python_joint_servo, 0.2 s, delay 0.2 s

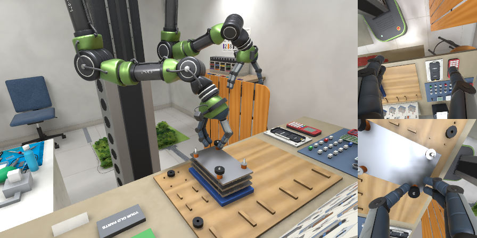R joints -30 -1 93 -14 -54 -158, 475 -18 108, 0 0 -100, -98 -21 0, 26, tips 0 -24 146, 12 20 147, -12 19 147. L joints 8 -17 127 -33 -86 -129, 371 321 221, 0 0 -100, 44 90 0, 126, tips 0 75 145, 12 -74 147, -12 -74 147. Torso joints 840. Base. Camera 856 -473 429, -71 60 -37, 66 75 -7
right.servo_j([-0.521, -0.019, 1.628, -0.240, -0.947, -2.759])
right.gripper.move(0.026)
right.move_thumb(0.000, -0.024, 0.146)
right.move_index(0.012, 0.020, 0.147)
right.move_middle(-0.012, 0.019, 0.147)
left.servo_j([0.134, -0.298, 2.221, -0.568, -1.497, -2.247])
left.gripper.move(0.126)
left.move_thumb(0.000, 0.075, 0.145)
left.move_index(0.012, -0.074, 0.147)
left.move_middle(-0.012, -0.074, 0.147)
torso.move(0.840)
base.move(0.000, 0.000, 0.000)

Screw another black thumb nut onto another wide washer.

right.servo_j([-0.548, 0.053, 1.546, -0.263, -0.946, -2.723])
right.gripper.move(0.023)
right.move_thumb(0.000, -0.020, 0.146)
left.servo_j([0.135, -0.295, 2.217, -0.567, -1.496, -2.249])
base.move(0.000, 0.000, -0.001)
